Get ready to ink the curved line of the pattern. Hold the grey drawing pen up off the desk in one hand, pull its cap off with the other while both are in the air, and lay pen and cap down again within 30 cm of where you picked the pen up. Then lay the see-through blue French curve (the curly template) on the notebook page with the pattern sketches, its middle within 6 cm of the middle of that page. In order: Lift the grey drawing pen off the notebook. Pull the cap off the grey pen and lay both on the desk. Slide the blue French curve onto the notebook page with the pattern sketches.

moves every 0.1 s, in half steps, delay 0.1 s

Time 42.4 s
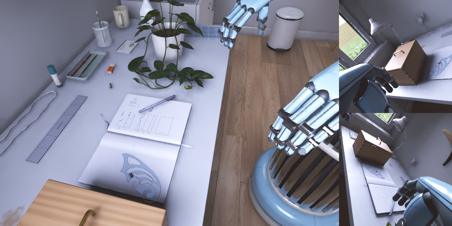C547 R560589414500600500413500450108t516523626i525655627m507655627r489656622l472656603e644544488 L563582319500600500587500550108t516477626i525345627m507345627r489344622l472344603e659576323

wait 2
Lr499512503l500503502
Lr499548501l502530515
Li501500500r500579477l507571508
Lr502574450l509586472
Lr502541456l504559448
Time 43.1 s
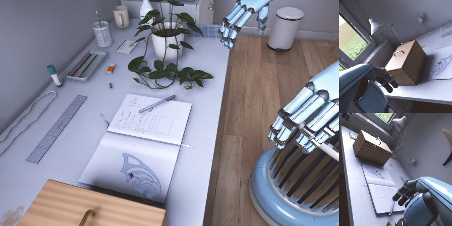C547 R560589414500600500413500450108t516523626i525655627m507655627r489656622l472656603e644544488 L563582319500600500587500550108t516477626i525345627m507345627r488395621l475379618e659576323

Lr501513474l501523456
Lr501502495l500503479
Lt500500499r501501497
Lr501501497
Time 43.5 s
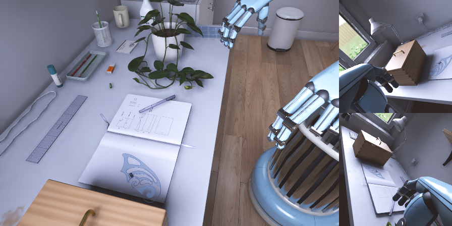C547 R560589414500600500413500450108t516523626i525655627m507655627r489656622l472656603e644544488 L563582319500600500587500550108t516477627i526345627m507345627r490437576l478440566e659576323

Ll501500498
Rr499486504l500496503 Lt500501500r500500498
Rr499447499l502470515 Lr500499498
Ri501500500r501419473l507425506
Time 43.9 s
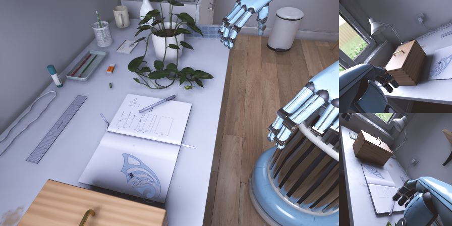C547 R560589414500600500413500450108t516523626i525655627m507655627r488653623l472655604e644544488 L563582319500600500587500550108t516476626i526345627m507345627r491437573l479440563e659576323

Rr502428450l508414471
Rr503463454l506442445
Rr501490479l501481458
Rl501498484
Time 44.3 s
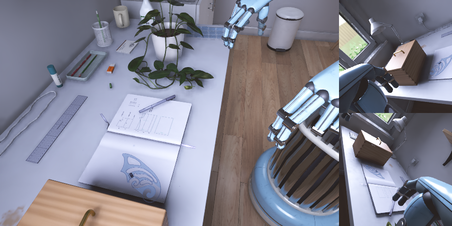C547 R560589414500600500413500450108t516522627i526655627m507655627r490565580l479562583e644544488 L563582319500600500587500550108t516477626i526345627m507345627r491437572l479440563e659576323

Rr500499497l501500497
Rr500499497l501500497
Rt500503500i500496500m500497500r500499496l501500496 Lt500497500i500504500m500504500
R487502495503496496500t500508502i500488500m500488500 L493506497505500505500t500492502i500512500m500512500e505498487
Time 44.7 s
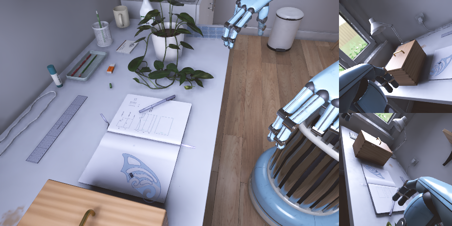C547 R560589414500600500413500450108t516523626i526655627m507655627r490563574l479561565e644544488 L563582319500600500587500550108t516477626i526345627m507345627r491437572l479440563e659576323

R467504490506492491500t500510502i500488500m500488500r500500498 L479514492510500510500t500490502i500512500m500512500e510496469
R444506483511486486500t500510500i500488500m500488500 L466522487515502515500t500490500i500512500m500512500e512492456
R429506478514482482500t500513500i500488500m500488500 L458528486523502521500t500487500i500512500m500512500e518494459
R419508477514478482500i500488500m500488500 L454530485526502523500i500512500m500512500e520498479
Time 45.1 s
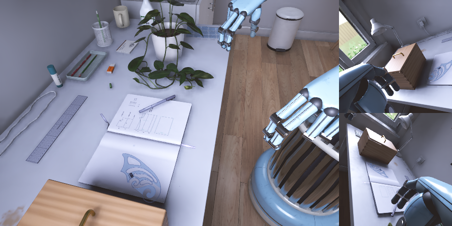C547 R553590412506600505417508445093t516533628i526642627m506642627r490563572l479561563e629543489 L558585318493600507587503549092t516467628i526358627m506358627r491437572l479440563e660575317

R415510476511476484500i500488500m500488500 L452532485526502525500i500512500m500512500e517502495
R417512478506472489500t500505499i500488500m500488500 L452534485523502527500t500495499i500512500m500512500
R421514479499468496500t500503499i500488500m500488500 L452534483524502525500t500495500i500512500m500512500
R430516481493468503500t500511500i500495500m500495500 L452534485526502525500t500489500i500511500m500512500
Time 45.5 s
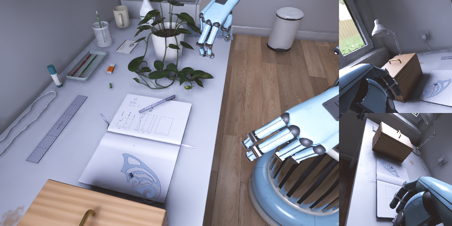C547 R535592407517597516431523431068t516542628i526626627m506627627r491563572l479561563e600536484 L546592315476594526587509549067t516458628i526374627m506374627r491437572l479440563e663575314

R438518484488470508500t500511500i500496500m500496500 L452534485525502527500t500490500i500505500m500505500
R444520485486470508500t500512500e473528462 L454534485524502525500t500489499i500504500m500504500
R446522486486470508500t500499500m500499500 L456532486524502523500t500489499
R444522485488470508500t500503500i500496500m500495500r500500498l501500498 L464528487521500520500t500496500i500501500m500501500
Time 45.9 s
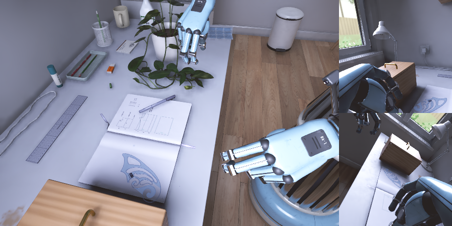C547 R520596404511599513449516415049t516554628i526618627m506619627r491563572l479561563e590539477 L535599313461581543586515549046t516446628i526384627m506384627r491437572l479440563e661574312

R443520487488470508500t500504500i499500500m500499500r500501500l501500500 L474520489514500515500t500497500i500504499m500504499r499500498l501499498
R445518488488472508500t500504500i500501500 L485510495506500509500t500499500i500501500m501500500r499500500l501499500
R449518488490474508500t500504499r500500501 Lt500495500i500503500m500502500r500500498l501500499
R459516490493478507500t500501500i500499500m500499500r500500499l500500499 Lt500499500i500498501m500499501r500500501l501500501
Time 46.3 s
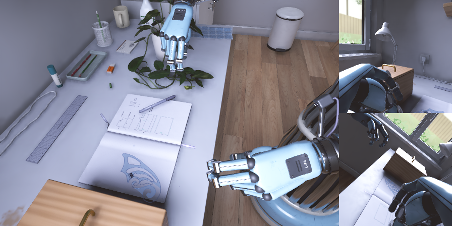C547 R507601400504600504470505405044t516557628i525617627m506617627r491563572l480561563e581544463 L528603311453571552584519550037t516440628i526387627m507387627r490437571l479439562e656571309

R471512492495484505500t500501500i500501500m500501500r500500499l501500500 Lt500499500i499500500m500501500
R484506497497490504500t500502500 Lt500496500i499502500m500503500r500500497l501500498
Ri500501500l501500501 Lt500501500i500499500m500499500r499500500l500500501
Lt500499500i500501500m500500499r500500499l501500500
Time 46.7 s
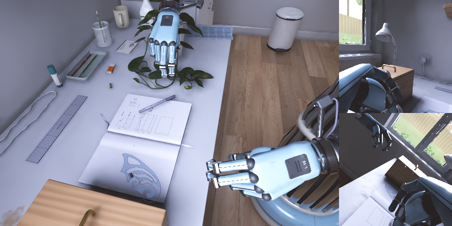C547 R500603398500600499483499401043t516559628i525618627m506618627r491563571l480561562e573544451 L528603311452571552584519551034t516438628i525387627m507387627r491437571l480439562e656571310

R500500502502502500500 L500500500t500500499i501498500m500498500r500500502l501500502
Lm500499500l501500501
hold
R502498500 Li500499500
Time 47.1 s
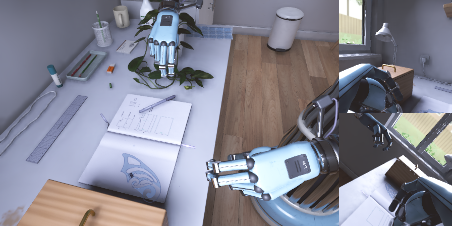C547 R500603398500600500482500402042t516560627i525618627m506618627r491563571l480561563e573544452 L528604311452571552584519551034t516437627i526387627m507386627r491437572l480439563e656571310

hold
R500498500e499506504 Le502508498
Re499508506 L500498500
Re499510508 Le502516498
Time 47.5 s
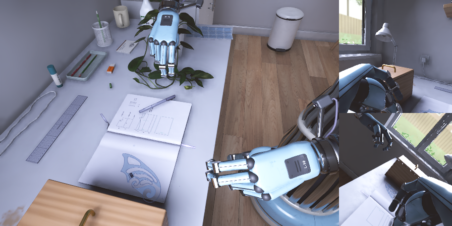C547 R500603398500600500482500402042t516560627i525618627m506618627r491563571l480561563e573544452 L528603311452571552584520550034t516436627i526386627m507386627r491437572l480439563e656572309

Re500510508 Le502516498
Re500512510 L502498498e502520498
Re500514510 Le502522498
Re500516510 Le502524498
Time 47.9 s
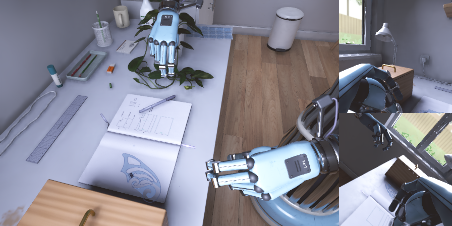C547 R500603399500600500482500402042t516560627i525618627m506618627r491563571l480561563e573547454 L528603311452571552584519551034t516436627i526386627m507386627r491437572l480439563e657576309

Re498518512 Le500526498
R500498500e498518512 Le501530496
Re498520512 L500498500e499532496
Re497522514 Le499534496
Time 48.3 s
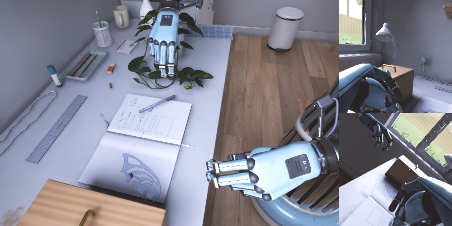C547 R500603398500600500482500402042t516560627i525618627m506618627r491563571l480561563e573551457 L528603311452571552584519551034t516436627i526386627m507386627r491437572l480439563e657582309

Re497522514 Le497534495
R502498500e497522514 Le497536495
Re495522513 Le495538495
Re496524511 Le493538493
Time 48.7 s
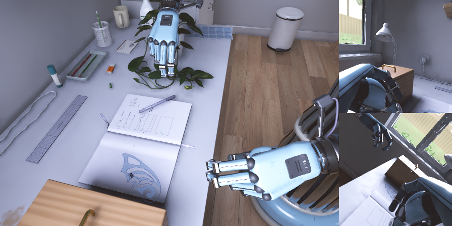C547 R500603398500600500482500402042t516560627i525618627m506618627r491563571l480561563e572556460 L528603311452571552584519551034t516436627i526386627m507386627r491437572l480439563e656590308

Re494524511 L500496500e493538493
Re494524511 Le491538492
R500498500e494522511 Le491538492
Re494522509 Le489538492
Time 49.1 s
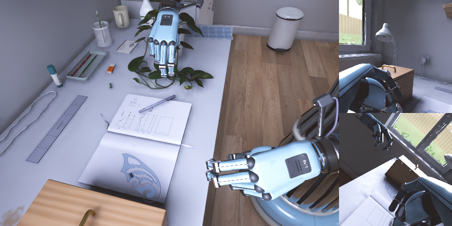C547 R500603398500600500482500402042t516560627i525618627m506618627r491563571l480561563e571561462 L528603311452571552584519551034t516436627i526386627m507386627r491437572l480439563e655598306

Re494522509 Le488538490
Re494524509 Le488538490
Re492522509 Le486538489
Re492522509 Le484538489
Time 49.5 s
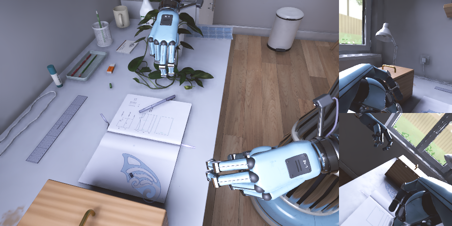C547 R500603398500600500482500402042t516560627i525618627m506618627r491563571l480561563e570566465 L528603311452571552584519551034t516436627i526386627m507386627r491437572l480439563e652607304

Re493522507 Le482538488
Re493522507 Le482536488
Re493522505 Le480534488
Re493520505 Le480534488
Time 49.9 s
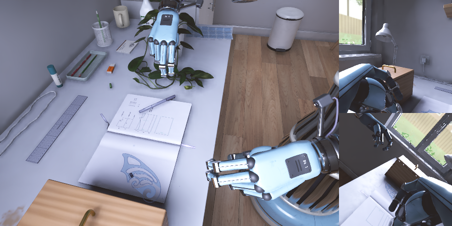C547 R500603398500600500482500402042t516560627i525618627m506618627r491563571l480561563e568571466 L528603311452571552584519551034t516436627i526386627m507386627r491437572l480439563e648615302

Re493520505 Le478534490
Re493520505 Le476534489
Re491520504 Le476534487
Re491520504 L500500500e474532485
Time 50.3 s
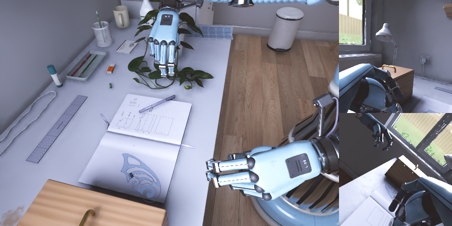C547 R500603398500600500482500402042t516560627i525618627m506618627r491563571l480561563e567575468 L528603311452571552584519551034t516436627i526386627m507386627r491437572l480439563e643623300

Re491520502 Le472532487
Re491520502 Le472530487
Re491518502 Le470528486
Re491518502 Le470528486
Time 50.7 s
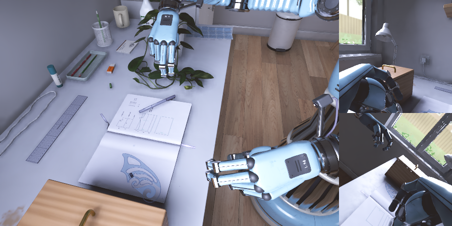C547 R500603398500600500482500402042t516560627i525618627m506618627r491563571l480561563e565580468 L528603311452571552584519551034t516436627i526386627m507386627r491437572l480439563e637630296

Re492518500 Le468528486
Re492518500 Le468526486
R500502500e494516501 L500500500e474520489
Re494514499 Le478516490
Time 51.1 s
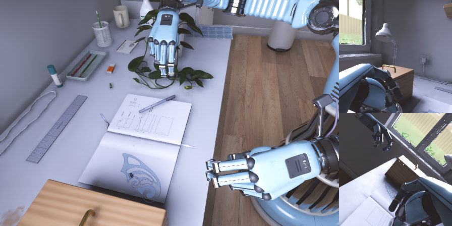C547 R500603398500600500482500402042t516560627i525618627m506618627r491563571l480561563e563584469 L528603311452571552584519551034t516436627i526386627m507386627r491437572l480439563e630636293

Re494512499 Le481514492
Re496510499 Le483514493
Re496508499 Le485512495
Re496508499 L502502500e487510495
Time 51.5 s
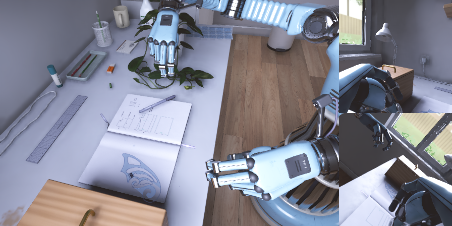C547 R500603398500600500482500402042t516560627i525618627m506618627r491563571l480561563e562586469 L528603311452571552584520551034t516436627i526386627m507386627r491437572l480439563e625639292

L500502500e491508496
R502502500 Le493506497
R502502500
hold
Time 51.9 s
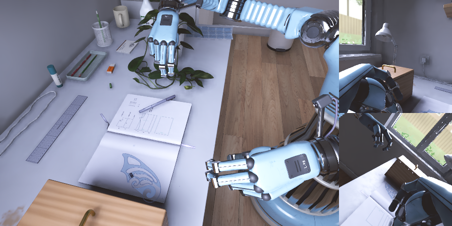C547 R500603398500600500482500402042t516560627i525618627m506618627r491563571l480561563e561588469 L528603311452571552584519551034t516436627i526386627m507386627r491437572l480439563e623641291

hold
hold
R491508496500492500500
R481518492502484500500
R472528489502478500500
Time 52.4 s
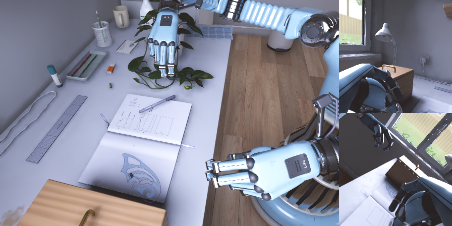C547 R499604398500600500485500401042t516560627i525618627m506618627r491563571l480561563e560588468 L528603311452571552584520551034t516436627i526386627m507386627r491437572l480439563e623641291

R468532488502472500500
R464534487504470501500
R462538485506468501500
R460544484504468501500
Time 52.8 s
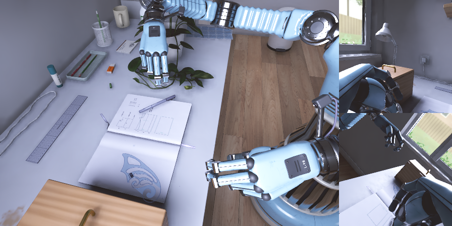C547 R492611396500600502505502400042t516560627i525618627m506618627r491563571l480561563e550590456 L528603311452571552584520551034t516436627i526386627m507386627r491437572l480439563e623641291

R462552485504470501500
R474564487504476501500
R483572491504484501500
R490562498
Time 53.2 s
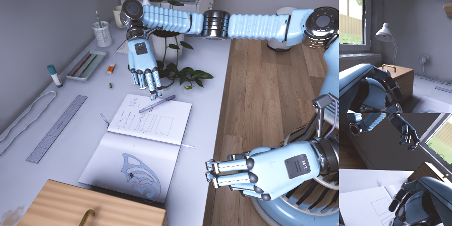C547 R484623392499600504528504404042t516560627i525618627m506618627r491563571l480561563e539591437 L528603311452571552584519551034t516436627i526386627m507386627r491437572l480439563e623641291

R496544499502498502500
R500522502
hold
hold
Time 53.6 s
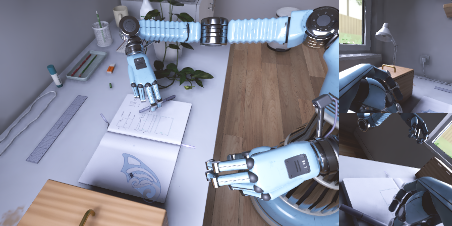C547 R483633392499600505532505405042t516560627i525618627m506618627r491563571l480561563e538594433 L528603311452571552584519551034t516436627i526386627m507386627r491437572l480439563e623641291

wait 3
L502500498
R502498498
hold
L502498500
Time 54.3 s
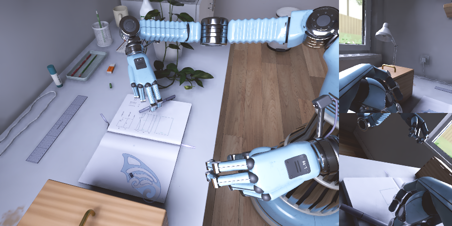C547 R483633392499600505531505405042t516560627i525618627m506618627r491563571l480561563e539594434 L528604311452571552584519551034t516436627i526386627m507386627r491437572l480439563e623641291

hold
hold
R500502500
R498506502
R498510502
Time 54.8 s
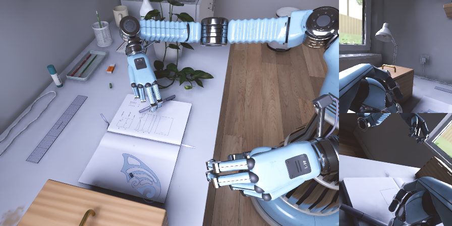C547 R483633392499600505531505405042t516560627i525618627m506618627r491563571l480561563e539594434 L528603311452571552584519551034t516436627i526386627m507386627r491437572l480439563e623641291

R500510500
R502510500
R500510500
R500510500
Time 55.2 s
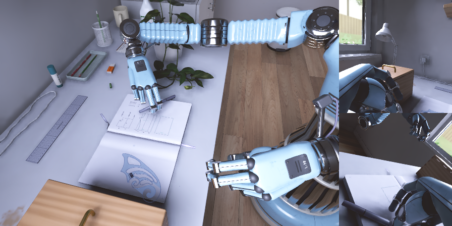C547 R482636392499600505531505405042t516560627i525618627m506618627r491563571l480561563e539595433 L528603311452571552584519551034t516436627i526386627m507386627r491437572l480439563e623641291

R502510500
R502510500
R500512500
R500498500
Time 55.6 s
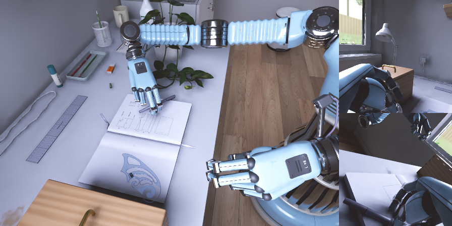C547 R482637392498600505531505405041t516560627i525618627m506618627r491563571l480561563e539596433 L528603311452571552584520551034t516436627i526386627m507386627r491437572l480439563e623641291

R500498502
hold
hold
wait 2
R502500502500502500500t500504499i500495500m500495500
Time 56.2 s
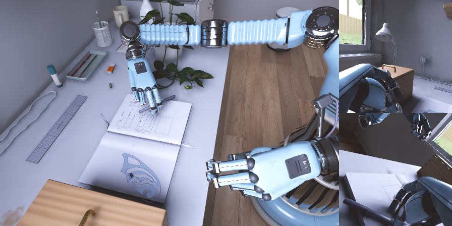C547 R482637392499600505531505405042t516560627i525618627m506618627r491563571l480561563e539596433 L528603311452571552584519551034t516436627i526386627m507386627r491437572l480439563e623641291

hold
R502500502t500504499i500495500m500495500
Rt500505499i500495500m500495500
R500500500t500505502i500495500m500495500
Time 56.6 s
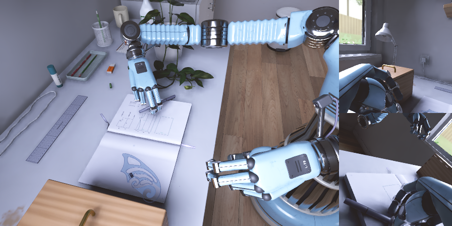C547 R483637393499600505530505405033t516565627i525614627m506614627r491563571l480561563e539596433 L528603311452571552584519551034t516436627i526386627m507386627r491437572l480439563e623641291

R500502500t500505500i500495500m500495500
R502504500t500506499i500495500m500495500
R502506500i500495500m500495500
R500506502i500495500m500495500
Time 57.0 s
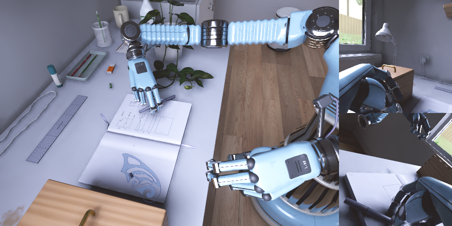C547 R483637393499600505531505405020t517571627i526608627m506608627r491563571l480561563e539596433 L528603311452571552584519551034t516436627i526386627m507386627r491437572l480439563e623641291

R500508502i500496501m500495500
Ri500496501m500495500
Ri500496501m500495500
Rt499504500i500495501m500495500
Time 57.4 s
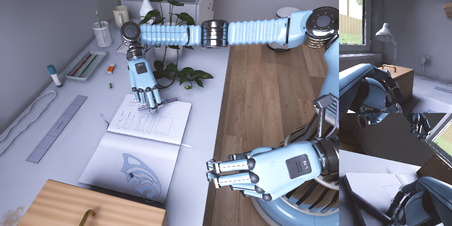C547 R483638392499600504531505405010t517576627i526603627m506601627r491563571l480561563e539596433 L528603311452571552584520551034t516436627i526386627m507386627r491437572l480439563e623641291

Ri500495501m500495500
Rt500502500i500498501m501500500
R500508502t500499499i499502500m500502500l500500499
Rt500501498i499501500m500501499r499500497l500500497
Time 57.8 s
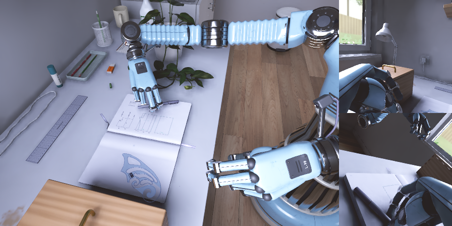C547 R483638392499600505530505405006t516576627i526600627m507598628r491563571l480561563e539596433 L528603311452571552584519551034t516436627i526386627m507386627r491437572l480439563e623641291

Rt500502498i499500500m500499499r500499496l501500496
Ri500499500r500500496
Rt501504499i500497500m500496499r500500496l501500496
R500504502r499500496
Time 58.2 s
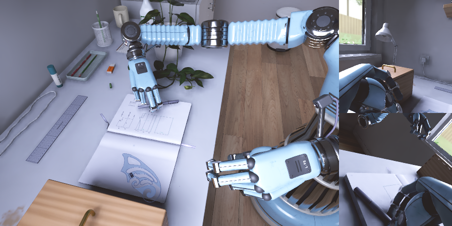C547 R483638393499600505530505405007t516576625i525601626m507599627r491562568l480561559e539596433 L528603311452571552584519551034t516436627i526386627m507386627r491437572l480439563e623641291

R500492502r499500496l501500497 L500502500504500503500
R500474500t500504499r500500496l500500497 L500504498509500508500
R501448494502504500500i500497500r500500496l500500497 L500508498512502512500
R504432489504508501500r500500496l500500497 L502510498514502515500
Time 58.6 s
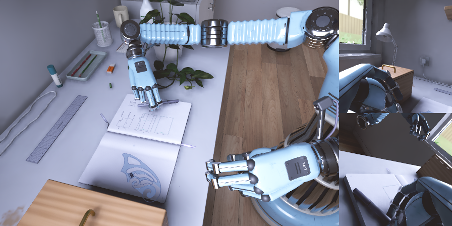C547 R482635393499600505530505405006t517577626i525600627m507598627r491562563l479561555e539595434 L528604311450568554584520551034t516436627i526386627m507386627r491437572l480439563e624643292

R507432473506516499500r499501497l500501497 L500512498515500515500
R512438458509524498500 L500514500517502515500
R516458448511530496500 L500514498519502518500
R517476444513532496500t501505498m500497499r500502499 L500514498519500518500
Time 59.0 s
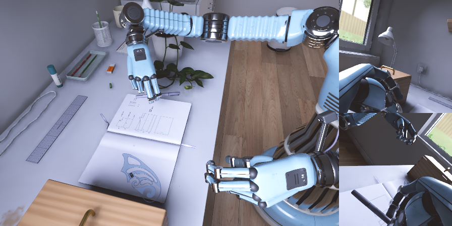C547 R484621387500599511519510402005t516577626i526599627m507598627r490562559l478562552e540592437 L527606311444555562582523552034t516436627i526386627m507386627r491437572l480439563e632649297

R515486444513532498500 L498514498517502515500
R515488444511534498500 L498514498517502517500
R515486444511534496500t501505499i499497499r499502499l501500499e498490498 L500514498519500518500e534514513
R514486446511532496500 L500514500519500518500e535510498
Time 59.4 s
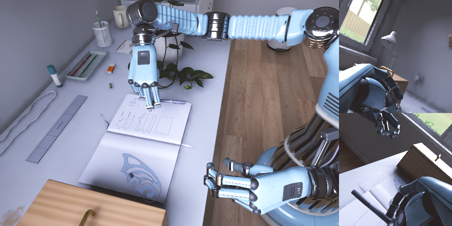C547 R488617375506598520494520402005t516577626i526599627m507598627r491564558l478562551e541592439 L527608311439538570579527555034t516436627i526386627m507386627r491437572l480439563e639655303

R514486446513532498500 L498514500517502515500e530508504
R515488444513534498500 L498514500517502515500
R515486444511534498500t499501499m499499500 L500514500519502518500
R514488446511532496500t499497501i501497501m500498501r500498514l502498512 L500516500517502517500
